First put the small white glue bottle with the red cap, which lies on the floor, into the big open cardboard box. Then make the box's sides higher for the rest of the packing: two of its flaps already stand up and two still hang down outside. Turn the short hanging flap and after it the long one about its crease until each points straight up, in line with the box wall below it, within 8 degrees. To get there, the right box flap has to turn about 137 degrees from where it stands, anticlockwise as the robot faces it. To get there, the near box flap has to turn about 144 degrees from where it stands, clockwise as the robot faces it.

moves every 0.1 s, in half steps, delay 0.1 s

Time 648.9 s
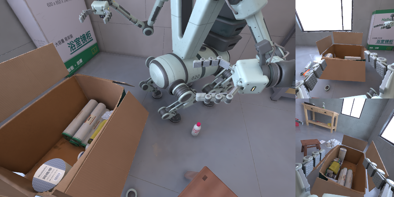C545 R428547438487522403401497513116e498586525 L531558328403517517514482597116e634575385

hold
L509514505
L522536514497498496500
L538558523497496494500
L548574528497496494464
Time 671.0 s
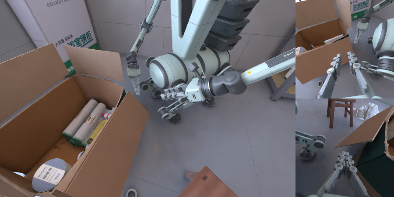C545 R480647402517565426403500478000e496585524 L517594351431557544553500585036e621501321

R504538484 L500500500
R501516494502500501500
R500502500
hold
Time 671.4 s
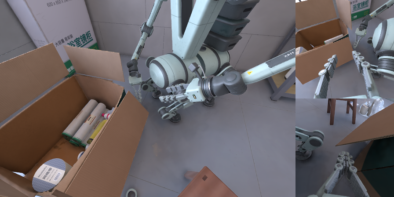C545 R481653399518566427403500477000e496587521 L517594351431557544553500585052e621501321

hold
R500500500
hold
Re487494502
Re473486504
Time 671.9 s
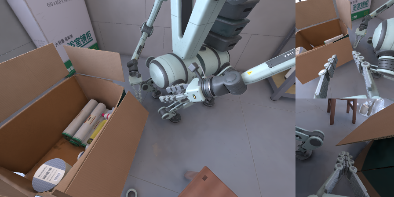C545 R481654399518566427403500477000e495586521 L517594351431557544553500585052e621501321

Re469484504
R501508489
R502518471
R507526458e490510456
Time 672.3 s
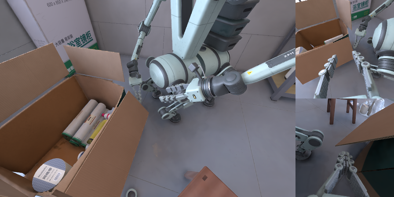C545 R481655396518566427403500477000e491586518 L517594351431557544553500585052e621501321

R504528454e478504452
R504524459e476500455
R504518468e485502465
R506508476502500501500e495504475
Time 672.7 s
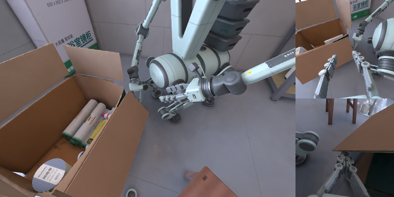C545 R482661387518566427403500477000e487586509 L517594351431557544553500585052e621501321

R514498483504498502500e500504484
R524484486506496501500 L500500500
R532474488508496502500
R541458483508494502500
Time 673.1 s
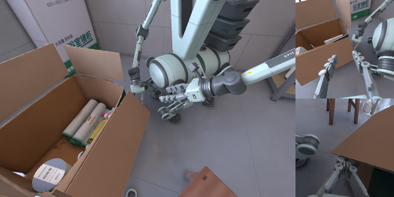C545 R486659384518569430403500475000e487587506 L517594351431557544553500585052e621501321

R549442481508492502500
R552432480504492502500e489496494
R552428480496494498500e471484496
R545424483493494496500e483490502
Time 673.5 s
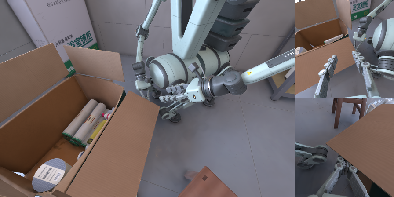C545 R496646381521572433405500470000e487587505 L517595351431557544553500585052e621501321

R534416487490496497500
R520414493492498498500
R505410498493502496500
R493410501493508496500
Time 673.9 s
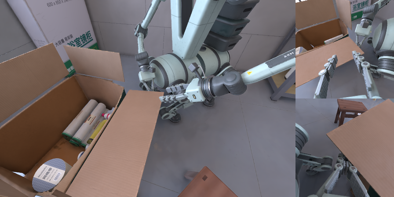C545 R502626379523567429405500469000e485585508 L517595351431557544553500585052e621501321

R485410503494516499500
R476412507494520499500
R467414510494524499500
R458422514494524499500
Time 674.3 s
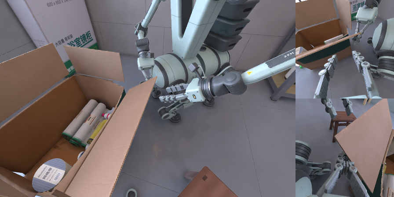C545 R498607381513563423401500483000e486585511 L517594351431557544553500585052e621501321

R450426516494522499500
R439434520496518500500
R432444520496516500500
R431456522496512500500
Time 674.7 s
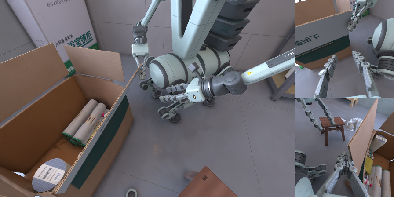C545 R487594384503560420400500496000e485584513 L517594351431557544553500585052e621501321

R433468523497510501500
R445478518497508501500
R459486512
R476494507500502500500
